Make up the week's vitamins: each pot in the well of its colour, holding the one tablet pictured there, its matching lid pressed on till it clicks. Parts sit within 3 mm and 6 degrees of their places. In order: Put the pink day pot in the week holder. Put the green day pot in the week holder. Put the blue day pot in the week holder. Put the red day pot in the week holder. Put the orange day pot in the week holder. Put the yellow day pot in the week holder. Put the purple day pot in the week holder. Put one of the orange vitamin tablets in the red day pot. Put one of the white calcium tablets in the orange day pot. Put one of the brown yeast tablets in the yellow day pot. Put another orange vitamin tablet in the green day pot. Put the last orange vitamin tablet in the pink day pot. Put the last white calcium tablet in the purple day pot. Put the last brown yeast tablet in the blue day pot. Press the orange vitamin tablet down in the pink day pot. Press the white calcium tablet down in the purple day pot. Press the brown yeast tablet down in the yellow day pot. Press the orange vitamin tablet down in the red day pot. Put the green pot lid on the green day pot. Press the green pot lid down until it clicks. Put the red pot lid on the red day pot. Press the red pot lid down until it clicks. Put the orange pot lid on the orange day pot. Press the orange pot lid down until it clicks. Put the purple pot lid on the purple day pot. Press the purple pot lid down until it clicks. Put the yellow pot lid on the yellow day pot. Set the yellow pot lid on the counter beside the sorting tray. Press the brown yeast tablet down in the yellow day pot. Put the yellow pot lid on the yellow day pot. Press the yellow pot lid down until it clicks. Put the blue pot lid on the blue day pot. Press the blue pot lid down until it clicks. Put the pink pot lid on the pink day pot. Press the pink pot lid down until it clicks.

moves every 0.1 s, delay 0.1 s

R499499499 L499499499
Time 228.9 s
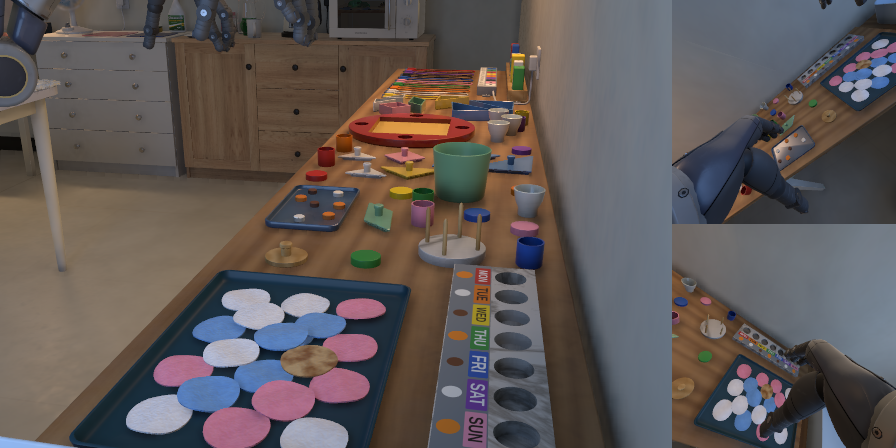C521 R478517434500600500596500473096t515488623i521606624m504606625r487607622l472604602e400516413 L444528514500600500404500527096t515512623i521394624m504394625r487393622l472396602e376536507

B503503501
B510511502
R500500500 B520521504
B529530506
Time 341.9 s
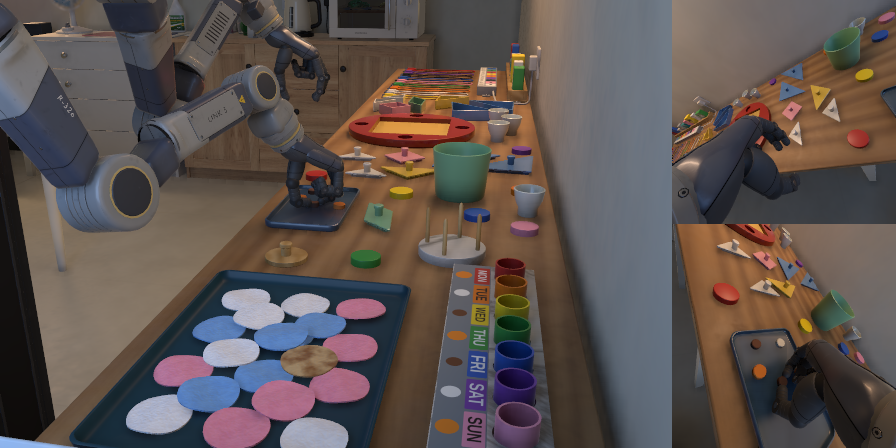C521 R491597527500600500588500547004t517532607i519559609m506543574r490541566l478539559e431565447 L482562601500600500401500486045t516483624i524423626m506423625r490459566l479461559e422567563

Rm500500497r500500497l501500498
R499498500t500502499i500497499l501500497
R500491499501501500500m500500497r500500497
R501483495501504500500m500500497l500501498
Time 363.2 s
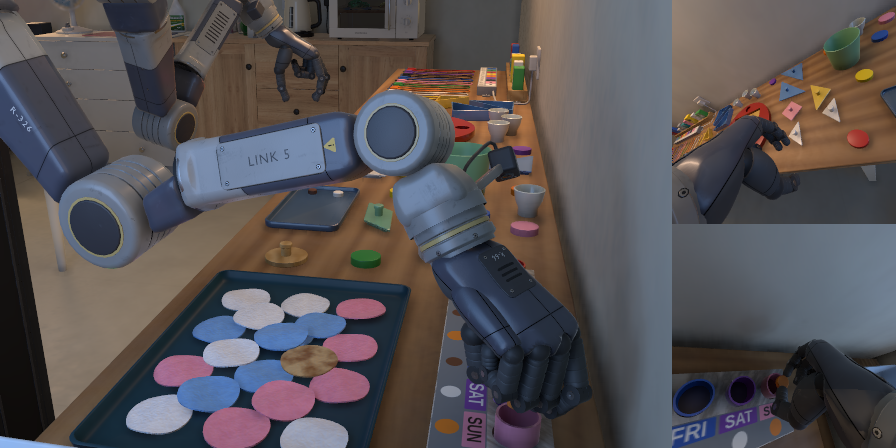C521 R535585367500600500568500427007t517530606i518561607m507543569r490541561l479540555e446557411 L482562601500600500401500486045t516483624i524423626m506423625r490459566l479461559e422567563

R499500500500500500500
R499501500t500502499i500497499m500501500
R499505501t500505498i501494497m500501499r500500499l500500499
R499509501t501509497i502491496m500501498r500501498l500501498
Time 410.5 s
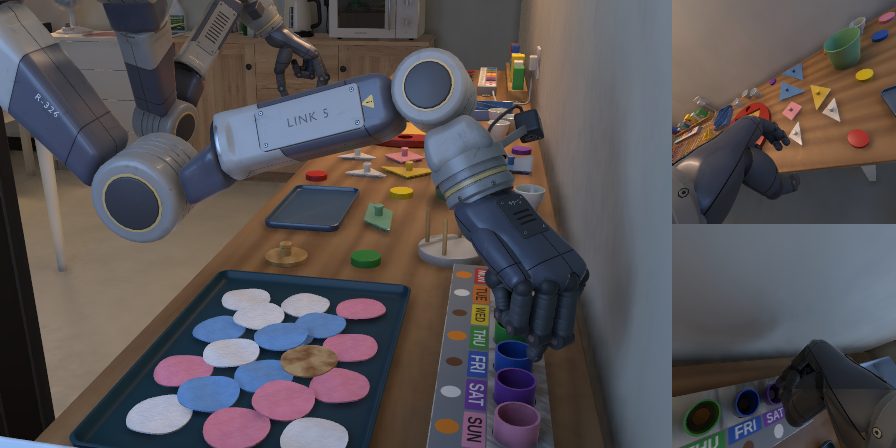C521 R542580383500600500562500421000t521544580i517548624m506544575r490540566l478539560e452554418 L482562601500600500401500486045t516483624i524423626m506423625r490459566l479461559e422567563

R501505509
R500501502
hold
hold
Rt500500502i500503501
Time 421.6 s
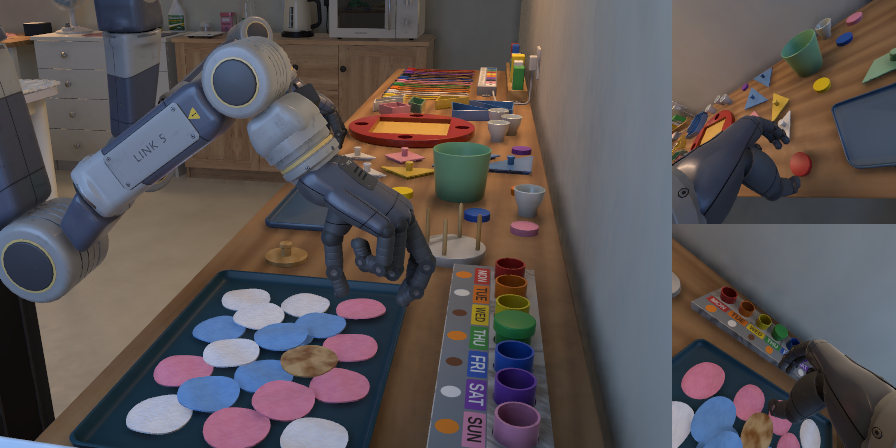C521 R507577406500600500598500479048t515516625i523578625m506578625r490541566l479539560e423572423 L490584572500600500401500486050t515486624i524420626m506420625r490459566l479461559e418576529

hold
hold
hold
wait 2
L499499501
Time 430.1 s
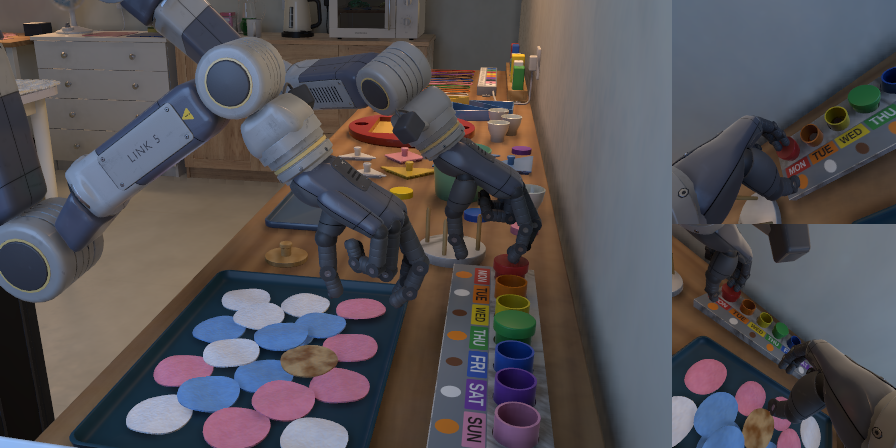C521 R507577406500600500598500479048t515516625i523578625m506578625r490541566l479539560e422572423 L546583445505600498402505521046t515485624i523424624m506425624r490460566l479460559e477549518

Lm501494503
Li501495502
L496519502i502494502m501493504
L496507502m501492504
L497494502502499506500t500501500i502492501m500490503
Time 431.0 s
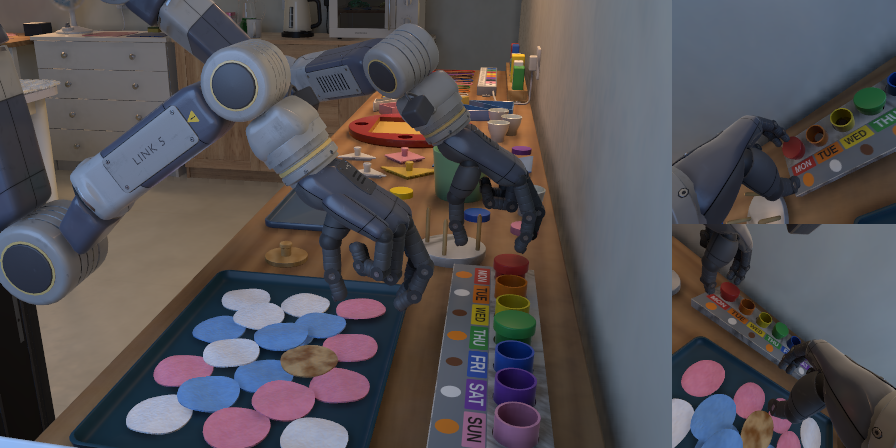C521 R508577406500600500598500479048t515516625i523578625m506578625r490541566l479539560e422573423 L546578447501600500401501517055t515486624i525417626m506415627r490460566l478461560e479547517

L516494545500490500500
L517498547500491500500m500502499
L517499548500492500500m500501500
L517500548500492500500e499501521
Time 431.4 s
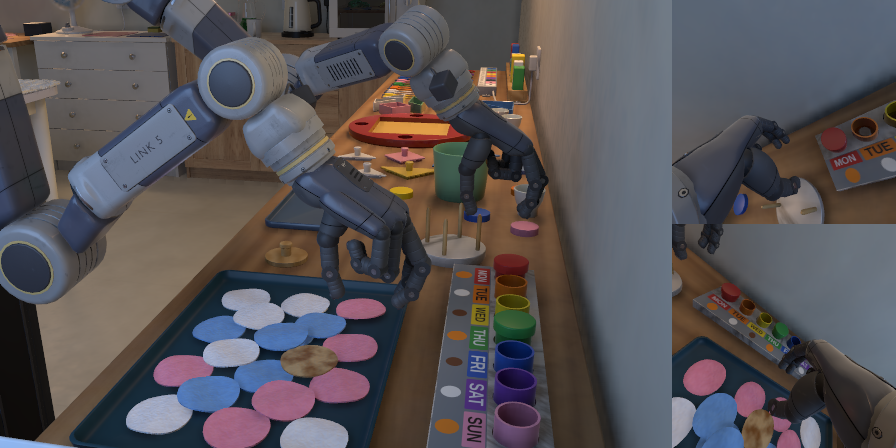C521 R507577406500600500598500479048t515516625i523578625m506578625r490541566l479539560e422573423 L553575466500600500400500503052t515486624i524419626m506419625r490460566l478461560e479548526

L516501548500492500500e499499520
L516501548500492500500e498499518
L517502547500491500500e499499516
L517502547500492500500e499498514
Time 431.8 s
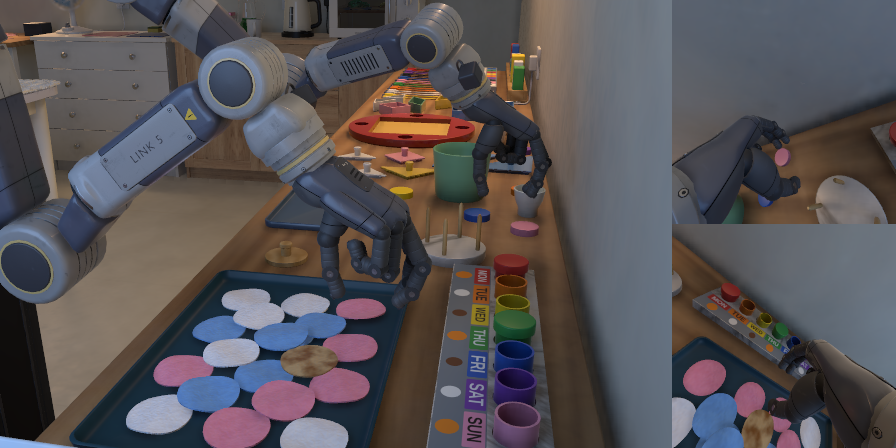C521 R507577406500600500598500479048t515516625i523578625m506578625r490541566l479539560e422572423 L561575488500600500400500491052t515486624i524419626m506420625r490460566l478461560e478549535

L517503547501492499500e499497514
L517504547501492499500
L516504547500492500500
L516504547500492500500
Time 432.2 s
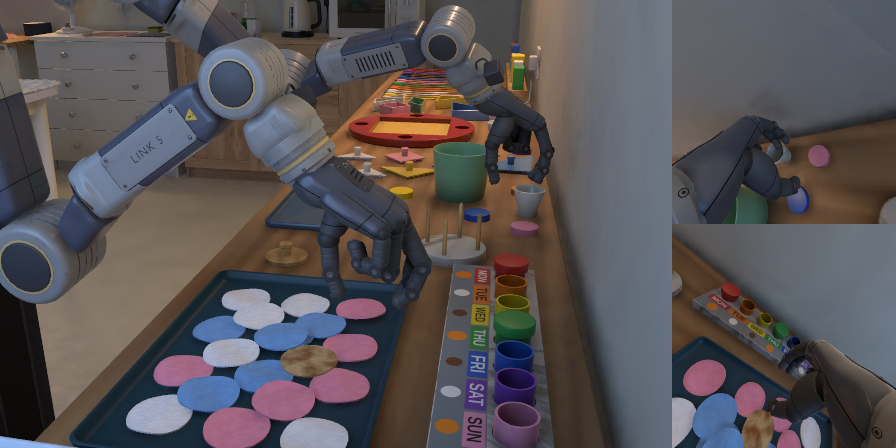C521 R507577406500600500598500479048t515516625i523578625m506578625r490541566l479539560e422573423 L569577509500600500402500478052t515486624i524419626m506420625r490460566l478461560e477548541

L516505547500491500500
L516506547500491499500
L516507544501491499500
L514508541501491500500
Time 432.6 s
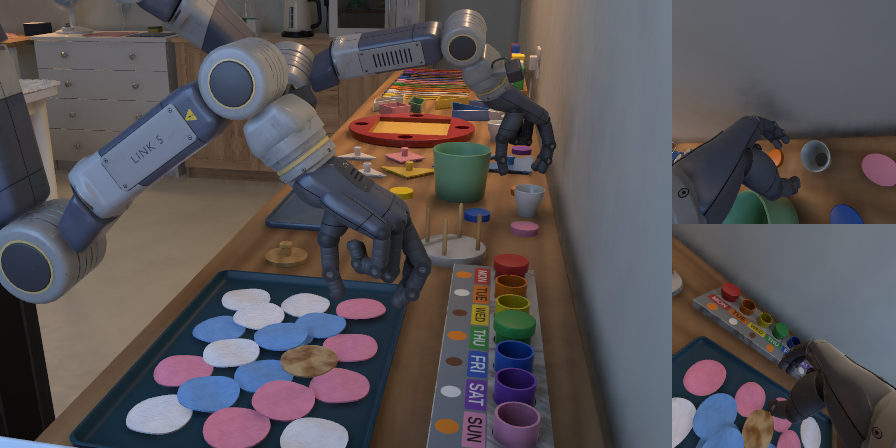C521 R507577406500600500598500479048t515516625i523578625m506578625r490541566l479539560e422573423 L576579527499600500406499467052t515486624i524419626m506420625r490460566l478461560e478545545

L510509531500492500500
L506509521500493499500
L503505510501495499500
hold
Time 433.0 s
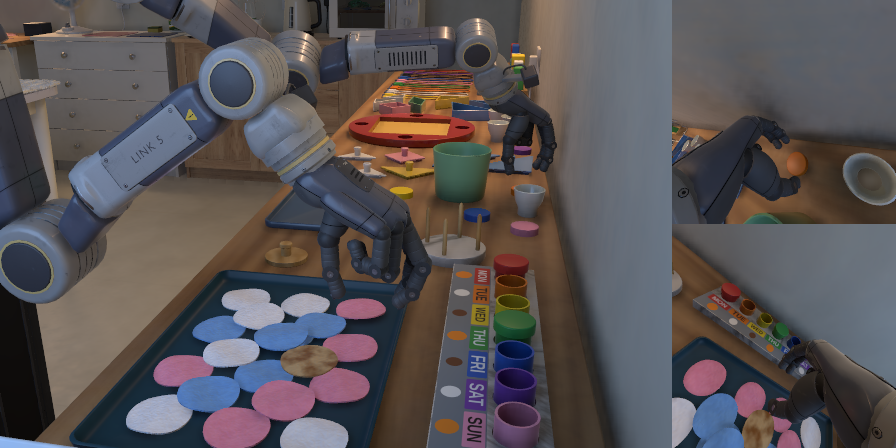C521 R507577406500600500598500479048t515516625i523578625m506578625r490541566l479539560e422573423 L582584544500600500411499454052t515486624i524419626m506420625r490460566l478461560e481541546

hold
hold
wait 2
L498499499
L498499498
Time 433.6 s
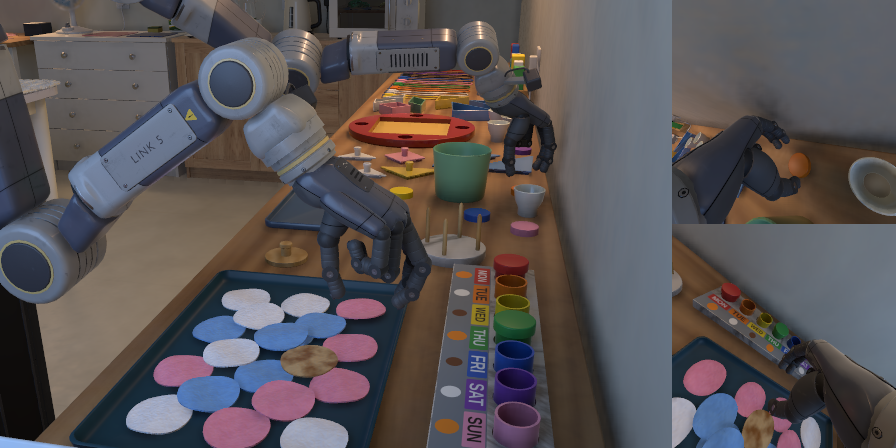C521 R507577406500600500598500479048t515516625i523578625m506578625r490541566l479539560e422573423 L583585545500600501412500453052t515486624i524419626m506420625r490460566l478461560e481540546

L499499499
hold
hold
L498511500
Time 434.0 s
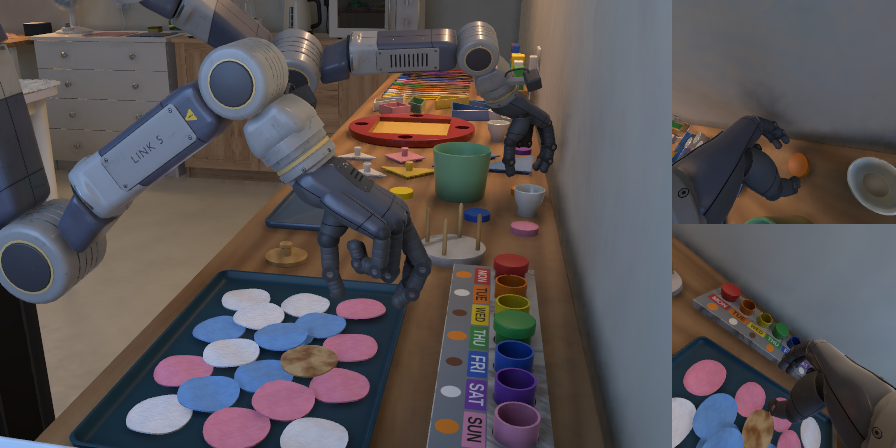C521 R507577406500600500598500479048t515516625i523578625m506578625r490541566l479539560e422573423 L583585545500600501412500453052t515486624i524419626m506420625r490460566l478461560e481540546

L498522501
L498521500
L499513499t500496500i499505499m500504500
L499507499t500495500i499506499m500505500
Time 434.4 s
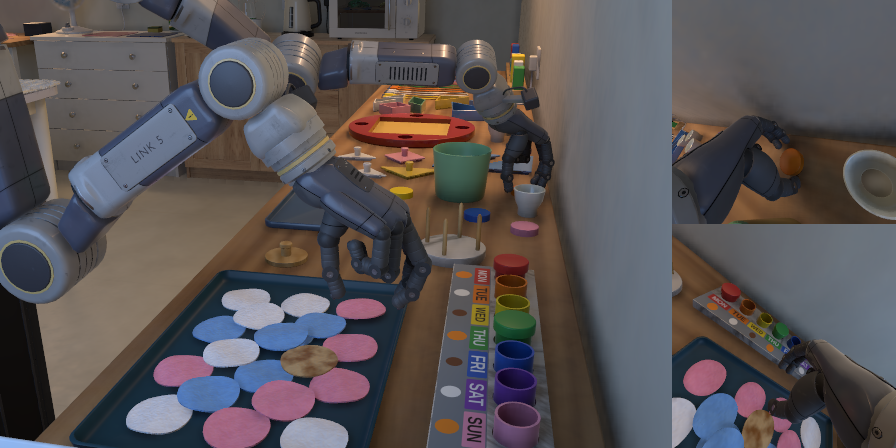C521 R507577406500600500598500479048t515516625i523578625m506578625r490541566l479539560e422573423 L583593545500600500412500453051t515486624i524420626m506420625r490460566l478461560e481542545

Li500505500m500505500
L498500500t500496500i500504500m500505500
Lt500496500i500504500m500505500
Lt500496500i500505500m500505500
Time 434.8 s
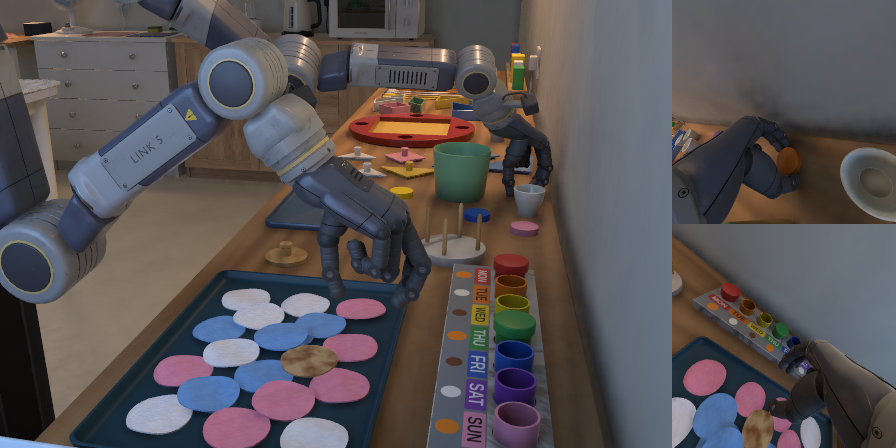C521 R507577406500600500598500479048t515516625i523578625m506578625r490541566l479539560e422573423 L583594545500600500412500453040t515482624i524427625m506427625r490460566l478461560e481542544

L499498500t500501500i500504500m500499500
L499491499500501500500t500499500i500499500m500501500e501496504
L498482495500503499500t501493499i500501500m500503499r500500499l501500499
L494474484500506499500t501488498i500503499m500505498r500500497l501500497
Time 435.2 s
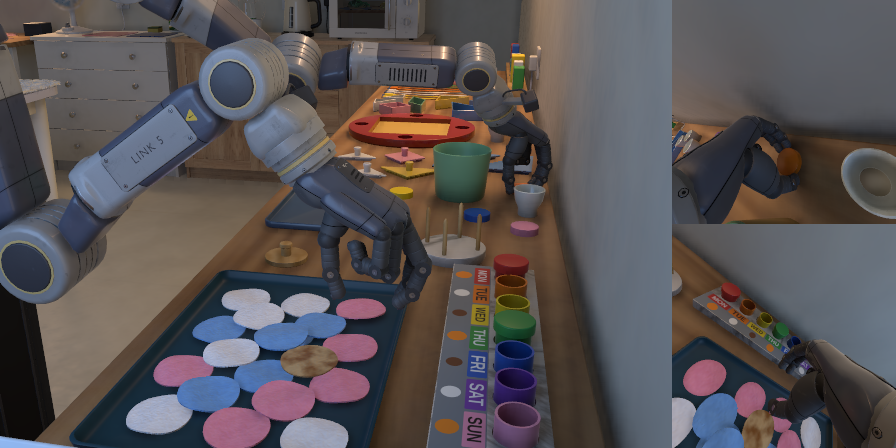C521 R507577406500600500598500479048t515516625i523578625m506578625r490541566l479539560e422573423 L583592545500600501411500454039t515482625i524428625m506428626r490460566l478461560e481542545

L490471471500509500500t501491499m500504499
L488475460500511501500i499504499m500505499r500500497l501500497
L486482453500511501500t500490498i499505499r500500497
L485487450500511500500m500506498r500500497l501500498
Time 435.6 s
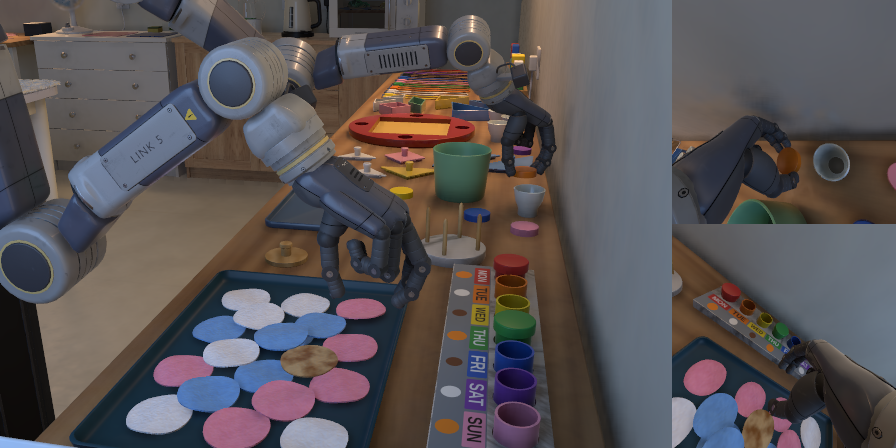C521 R507577406500600500598500479048t515516625i523578625m506578625r490541566l479539560e422573423 L578581531500600500406500467036t515480624i524429625m506428625r490460562l479461556e479544546

L485490450500510500500t500488498m500507498r500500497l500500498e500503490
L485492450499510500500t501488498i499506499r500500497l500500498e502501489
L485494450499510500500l500500498e503501486
L485496449500509500500r500499498l500499498e503501484
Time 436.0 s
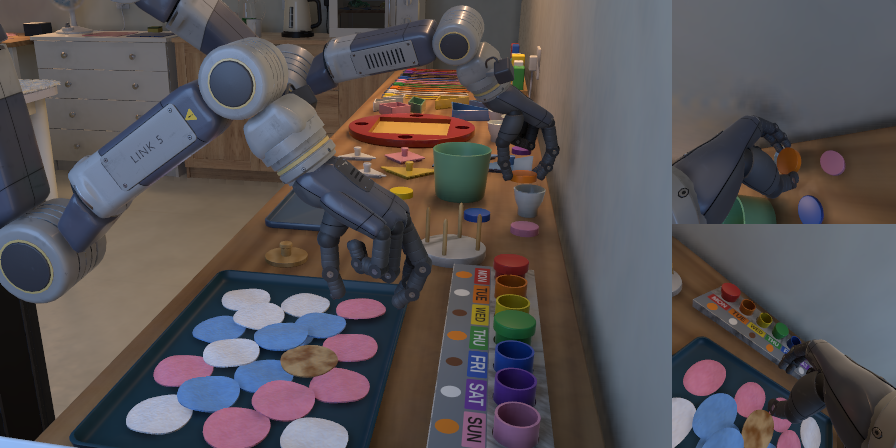C521 R507577406500600500598500479048t515516625i523578625m506578625r490541566l479539560e422572423 L572577508500600500402500482036t515480624i523429625m507429625r490460559l479461553e479546541

L485497449500509500500
L485498449500510500500
L484499449500510501500r499499499l500499499
L484499450499509501500
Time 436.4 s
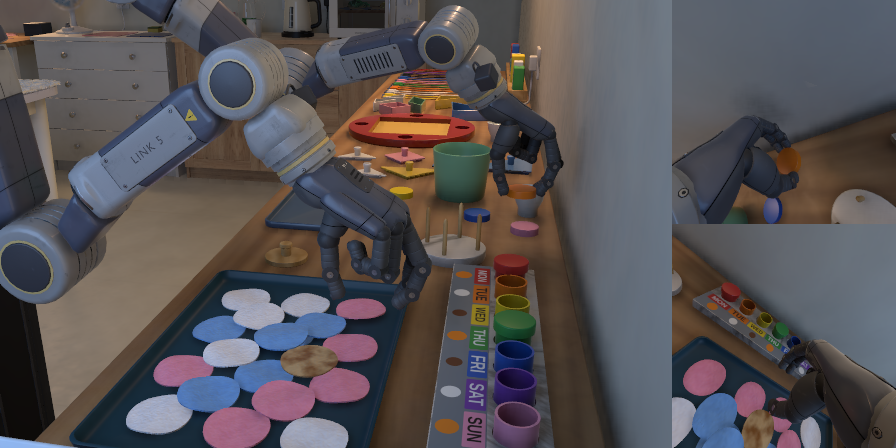C521 R507577406500600500598500479048t515516625i523578625m506578625r490541566l479539560e422573423 L565576485500600501400500497036t515480624i523429625m507429625r490459557l479460552e480547534

L485500450499509500500
L485501450500509500500r500498499l500499499e504494479
L485501450500510500500e505492478
L486502450500510499500e503492476
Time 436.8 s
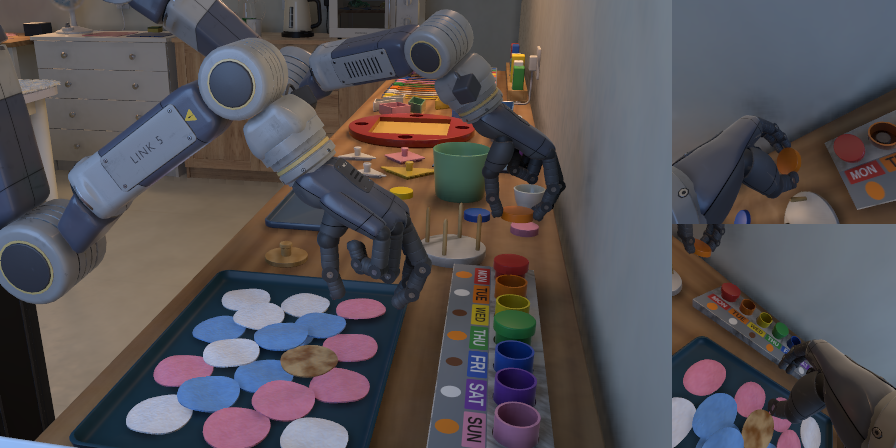C521 R507577406500600500598500479048t515516625i523578625m506578625r490541566l479539560e422573423 L559577463500600500401500511036t515480624i523429625m507429625r490458556l478458551e481545524

L485503450499510499500
L485503452499511500500
L486504456500511500500
L489505465500510500500
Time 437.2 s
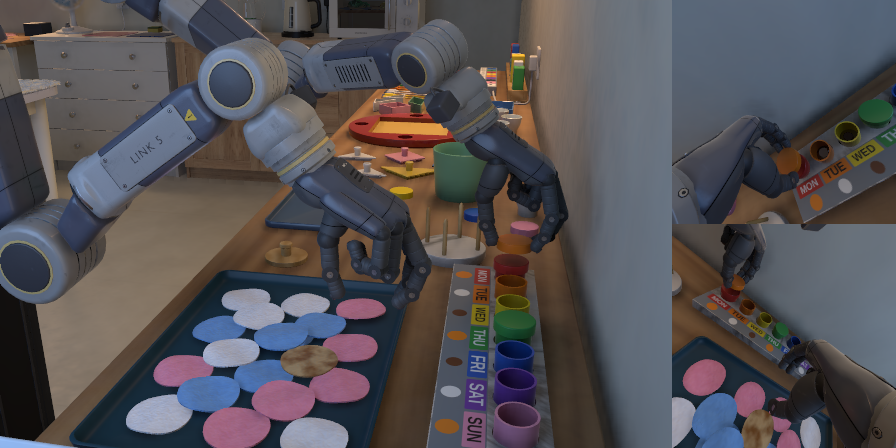C521 R507577406500600500598500479048t515516625i523578625m506578625r490541566l479539560e422572423 L552578441500600500404500527036t515480624i523429625m507429625r490457556l478458550e482542513

L492505475500509500500
L496503488499505500500
L498500498
hold
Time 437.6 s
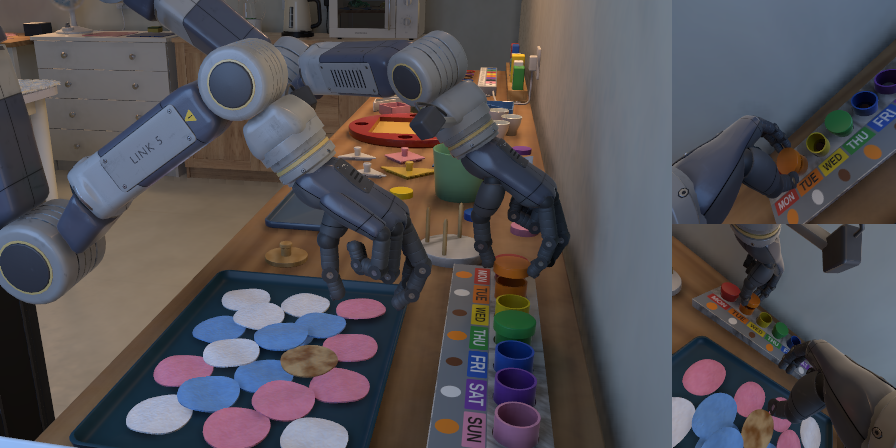C521 R507577406500600500598500479048t515516625i523578625m506578625r490541566l479539560e422572423 L550580431500600500407500537036t515480624i523429625m507429625r490457556l478458550e481540506

hold
hold
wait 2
L500499502
hold
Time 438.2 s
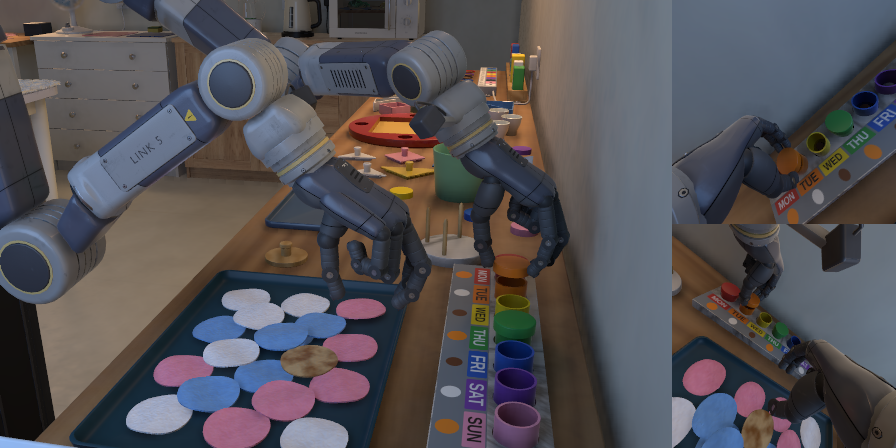C521 R507577406500600500598500479048t515516625i523578625m506578625r490541566l479539560e422572423 L550580431500600500407500537036t515480624i523429625m507429625r490457556l478458550e481540506

hold
hold
L503503498502500506500
L506506497503500512500
L504506497502501509500
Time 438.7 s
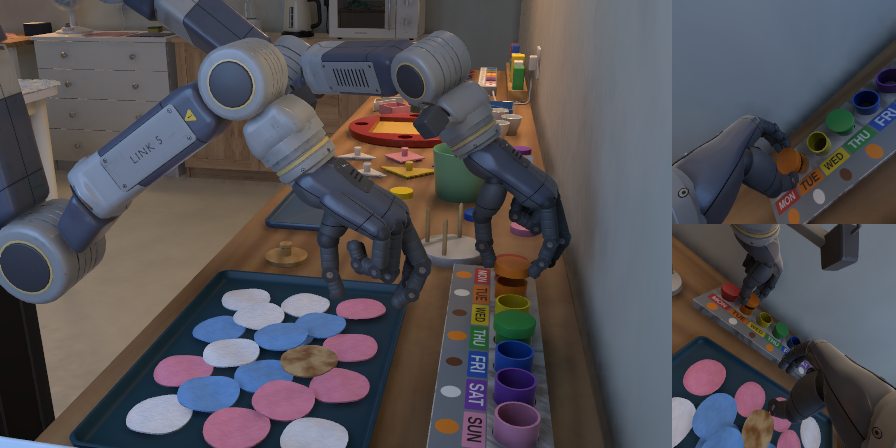C521 R507577406500600500598500479048t515516625i523578625m506578625r490541566l479539560e422572423 L550581432496600501407496537036t515480624i523429625m507429625r490457556l478458550e482538504

L499506499
L494503502500500499500
L492500505499499497500
L493501504497500493500
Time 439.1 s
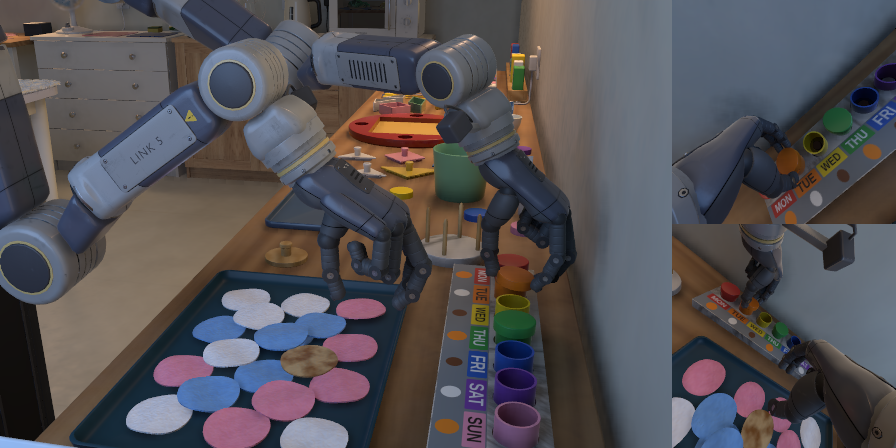C521 R507577406500600500598500479048t515516625i523578625m506578625r490541566l479539560e422572423 L551584430488599503408487537036t515480624i523429625m507429625r490457556l478458550e482534500

L496502502496500490500
L498502501497500492500
L500501500498500496500t500491498i500504499m499505498
L501500500t500497500i500501500m500502500
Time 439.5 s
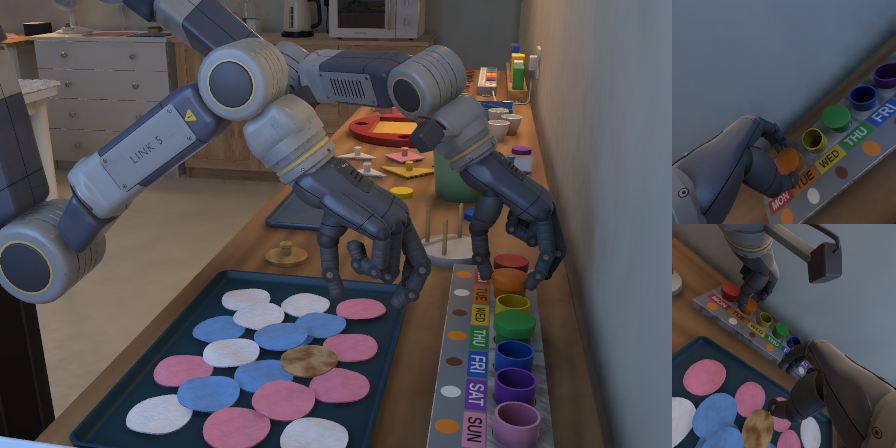C521 R507577406500600500598500479048t515516625i523578625m506578625r490541566l479539560e422572423 L549584431500600499407500537036t515480624i523429625m507429625r490457556l478458550e480542507

Lt500501500i500499500m500499500
L499497501t500502500i500498500m501498500
L499496501t500503500i500496500m500496500
L498492501t500504500i500496500m500496500e504496502
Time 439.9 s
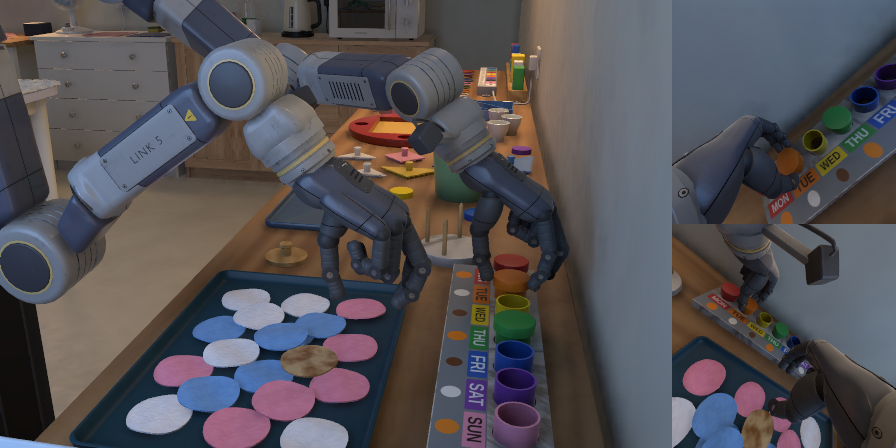C521 R507577406500600500598500479048t515516625i523578625m506578625r490541566l479539560e422572423 L550584431501600498407501537039t515482624i524428625m507427625r490457556l478458550e480542507

L495488502t500503500i500495500m500495500r500502504l500502504
L487491506501500500500t500501500m500497500r500501504l500501503
L479497509502500501500r500502507l501502505
L483502508l501501503
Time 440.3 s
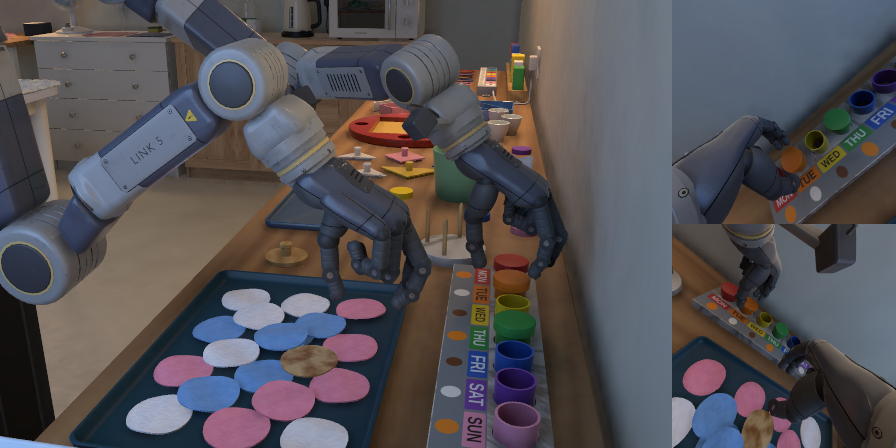C521 R507577406500600500598500479048t515516625i523578625m506578625r490541566l479539560e422573423 L547581432501600498407501537048t515485624i524423625m507422625r490459559l478460553e481542509

L491504503r500501505
L497507501r500500502l500500502
L499509501r500500502
L499512501l500500502
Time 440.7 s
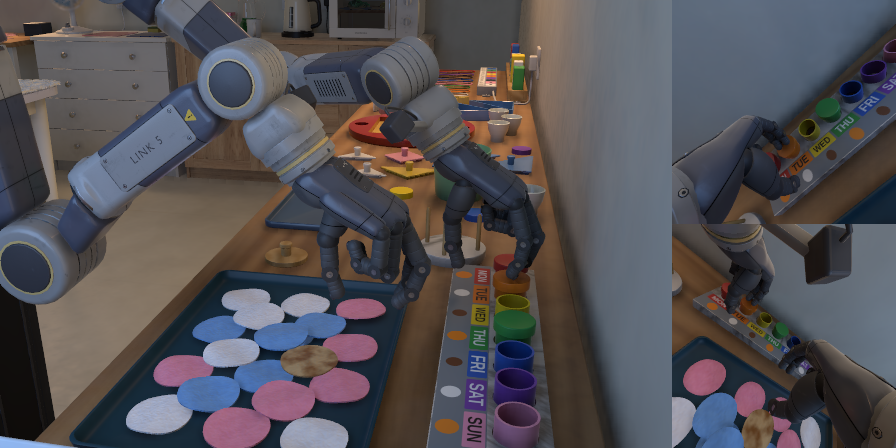C521 R507577406500600500598500479048t515516625i523578625m506578625r490541566l479539560e422573423 L543582434500600499407501537048t515485624i524422625m506422625r490460565l479461557e479546512

L498516502501500501500
L498520502i500498501m500498501l500500502
L498523502m500497502
Li500496501m500496502l501500501
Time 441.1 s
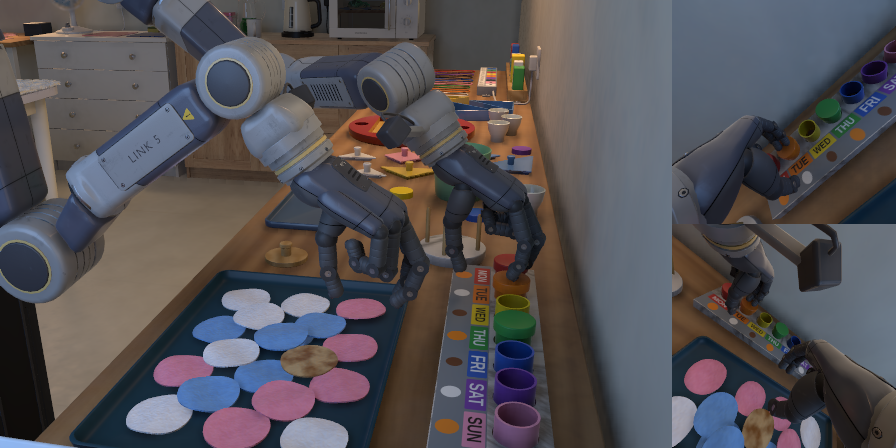C521 R507577406500600500598500479048t515516625i523578625m506578625r490541566l479539560e422573423 L543583434504600498407504537046t515485624i523424625m506424624r490460566l478461559e478546512

Li501495501m500494502
L497522503m501494503
Li501494502m501493503
R501499499 L497519503i501493502m501492503
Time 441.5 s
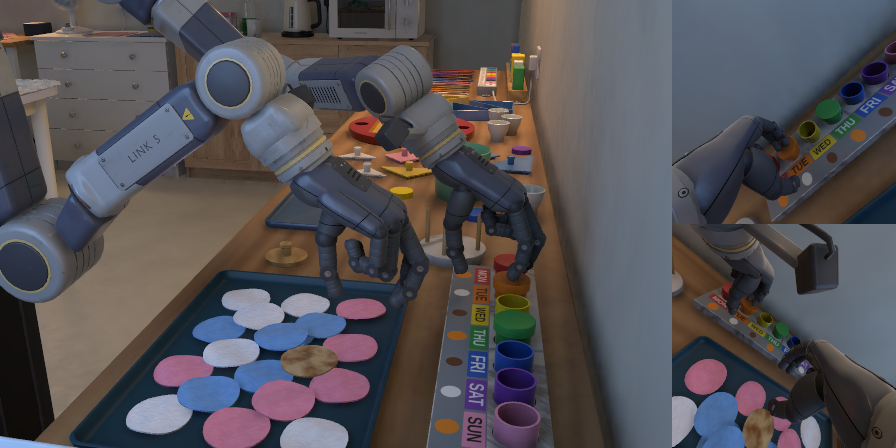C521 R507577406500600500598500479048t515516625i523578625m506578625r490541566l479539560e422573423 L543583434505600497407506537045t515485624i523425624m506425624r490460566l479461560e478547512

R501491499 L497507503
R501482499 L498494503i501493501m501492503
R501476500 L499484502
R499474501 L497478506501498502500i500499500m500497501
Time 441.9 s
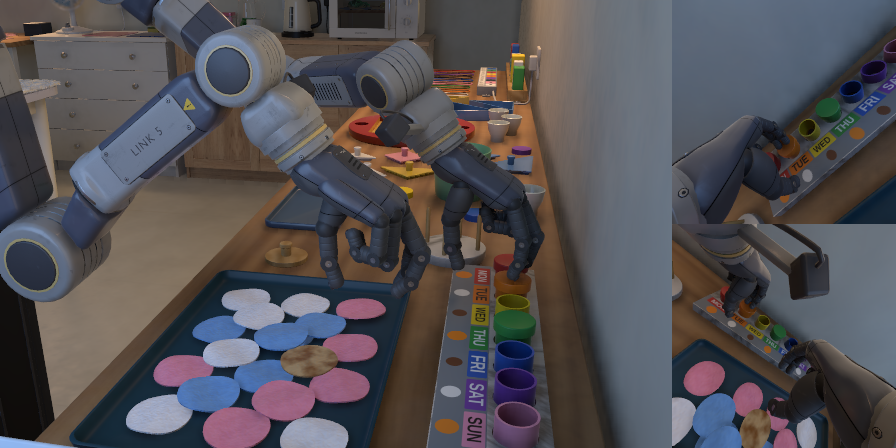C521 R507573406500600500598500479048t515516625i523578625m506578625r490541566l479539560e425572422 L543582435502600499407502537051t515485624i524419626m507419626r490460566l479461560e479546512

R497481501 L492479523501496501500i500503500m500504499e502500515
L488484540500494500500i500504499m499505498e497509528
L487489548500494500500
L487492551500495501500
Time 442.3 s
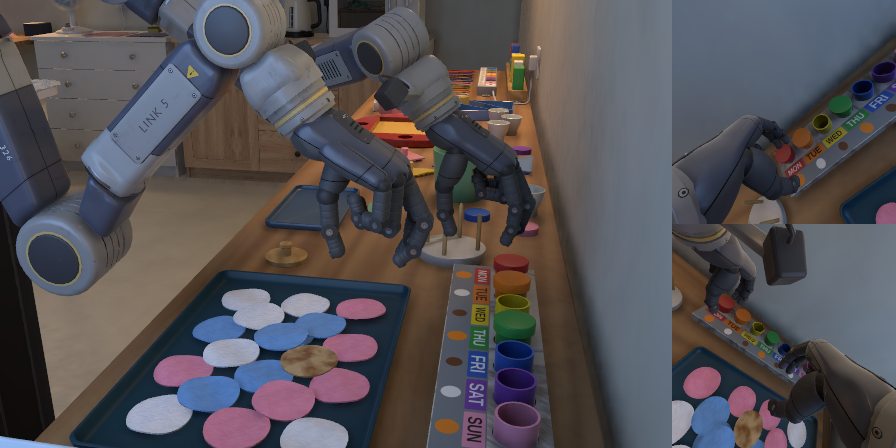C521 R507565406500600500598500479048t515516625i523578625m506578625r490541566l479539560e430569422 L540574444501600500405501532050t515485624i524420626m507420626r490460566l479461560e479547519

L487493551500495501500
L486494551501495501500
L486494551501495500500
L486494552501495500500e481513527
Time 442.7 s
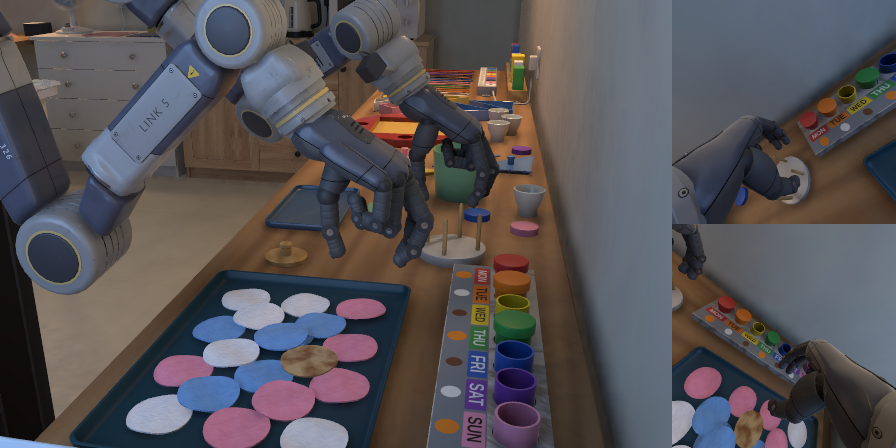C521 R507566406500600500598500479048t515516625i523578625m506578625r490541566l479539560e429569422 L535570466500600500403500524049t515485624i524421625m506421625r490460566l479461560e472555532

L486494552500496501500e480512526
L487495551500496501500e478512522
L487495551501495500500e476511519
L486495551501495500500
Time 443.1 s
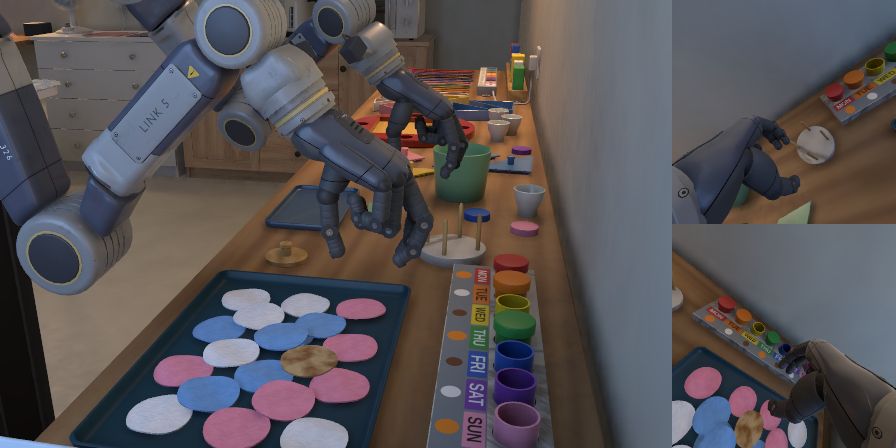C521 R507566406500600500598500479048t515516625i523578625m506578625r490541566l479539560e430570422 L529568489500600499401500517049t515485624i524421625m506421625r490460566l479461560e462562543

L486495551500496500500
L486495550500496501500
L487495550501496501500
L487495551501496500500
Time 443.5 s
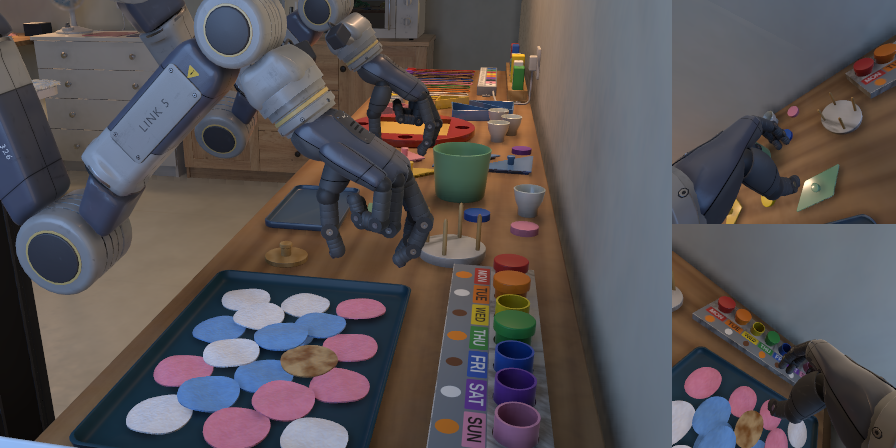C521 R507566406500600500598500479048t515516625i523578625m506578625r490541566l479539560e429569422 L524566512500600499401500510049t515485624i524421625m506421625r490460566l479461560e450566549

L486495551500495500500e481504510
L486495550500495500500e483502510
L487495550501495500500
L487496550501495500500
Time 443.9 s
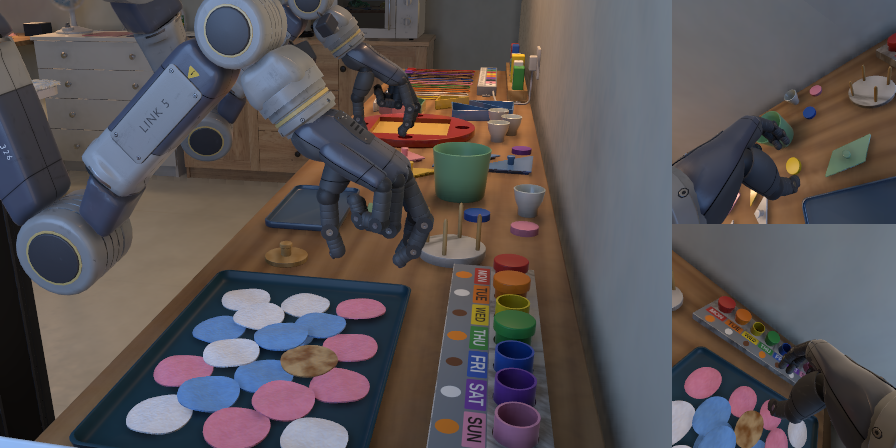C521 R507566406500600500598500479048t515516625i523578625m506578625r490541566l479539560e430570422 L518564535500600499400500503049t515485624i524421625m506421625r490460566l479461560e441568553

L486496550500495501500
L486496550500495501500
L486497550500495500500
L487497549500495500500
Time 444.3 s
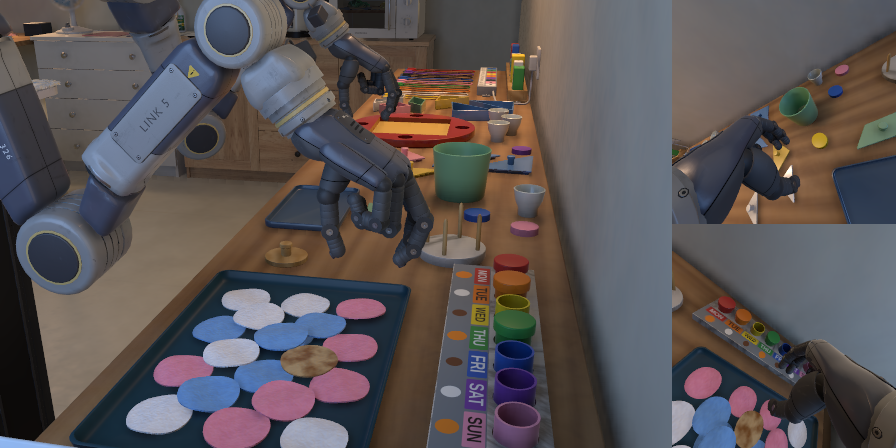C521 R507566406500600500598500479048t515516625i523578625m506578625r490541566l479539560e430569422 L513562558500600500400500495049t515485624i524421625m506421625r490460566l479461560e436568556

L489498542501494500500e493496511
L491500532501494500500
L494501517
hold
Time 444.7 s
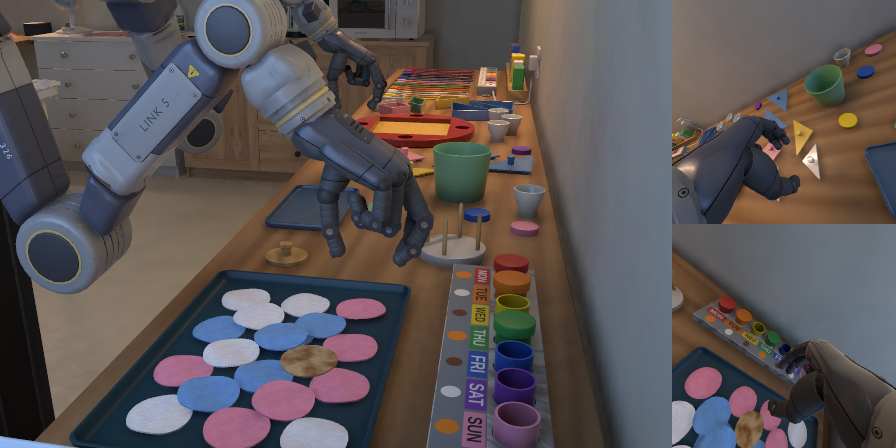C521 R507566406500600500598500479048t515516625i523578625m506578625r490541566l479539560e429569422 L508562577500600500401500487049t515485624i524421625m506421625r490460566l479461560e433567560

hold
L499499499500499500500
hold
hold
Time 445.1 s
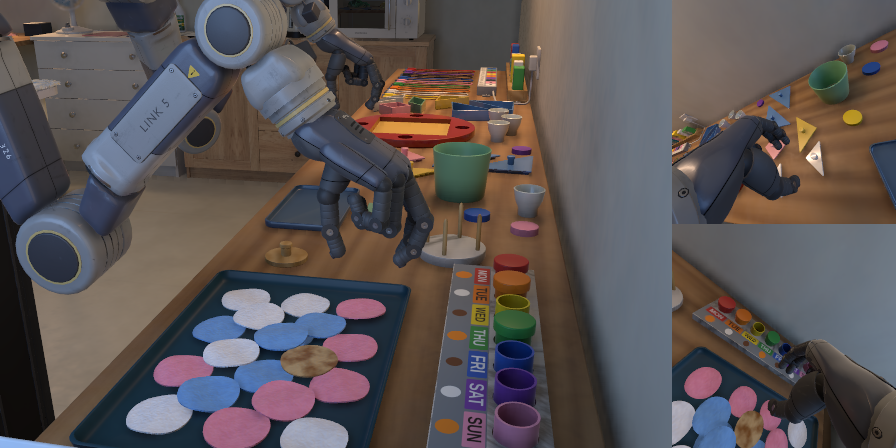C521 R507566406500600500598500479048t515516625i523578625m506578625r490541566l479539560e429569422 L508562578500600500401500486049t515485624i524421625m506421625r490460566l479461560e433567561

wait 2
L499499498
hold
L499499498
hold
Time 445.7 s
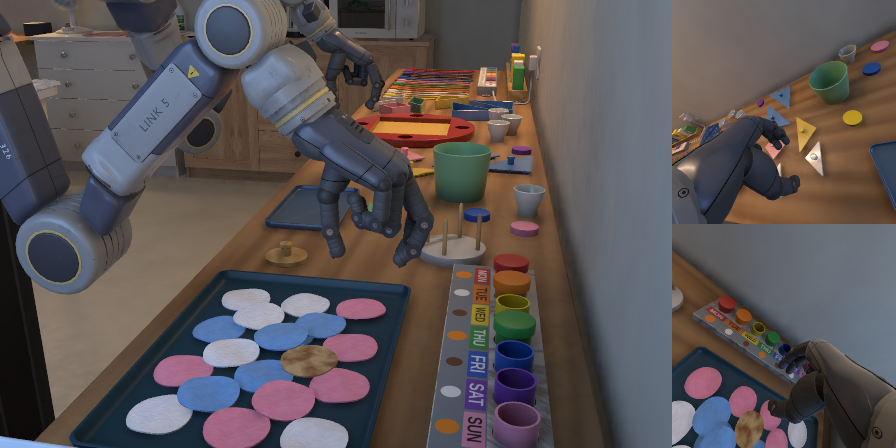C521 R507566406500600500598500479048t515516625i523578625m506578625r490541566l479539560e429569422 L508562578500600500401500486049t515485624i524421625m506421625r490460566l479461560e433567560

hold
hold
B500501500
B500504500
B500509500
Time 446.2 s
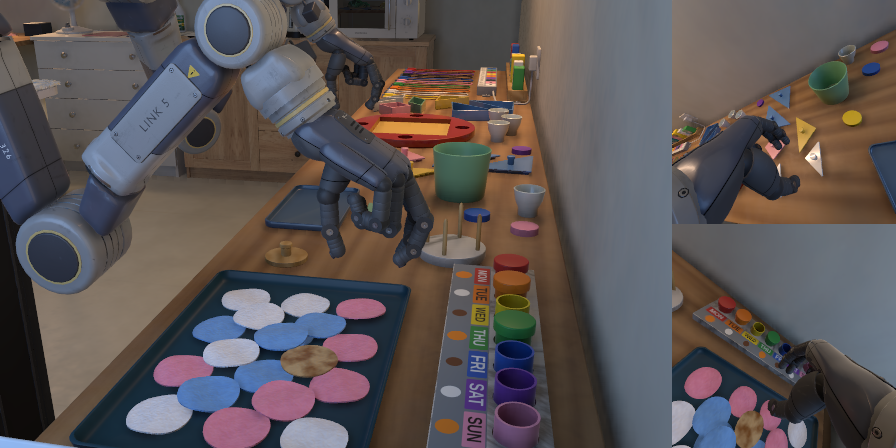C521 R507566406500600500598500479048t515516625i523578625m506578625r490541566l479539560e430569422 L508562577500600500401500486049t515485624i524421625m506421625r490460566l479461560e433567560

B500514500
B500519500
B500524500
B500528499
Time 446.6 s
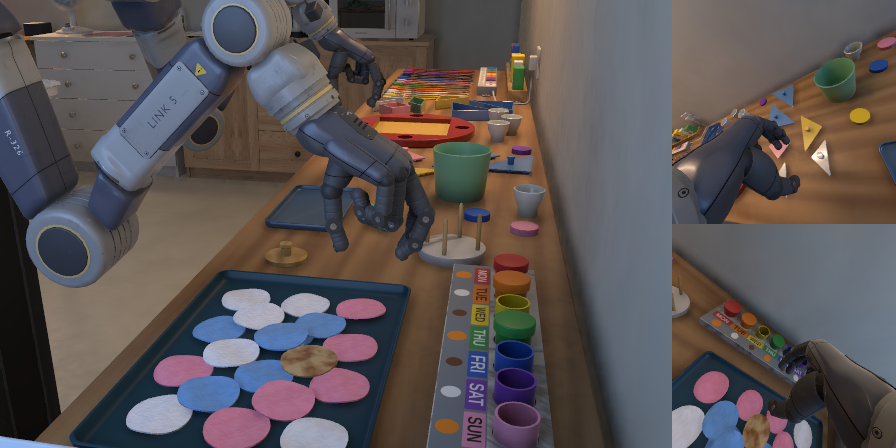C521 R508566411500600500598500479048t515516625i523578625m506578625r490541566l479539560e431569427 L509562583500600500401500486049t515485624i524421625m506421625r490460566l479461560e434567566

B500532499
B500536500
B499540500
B499543500
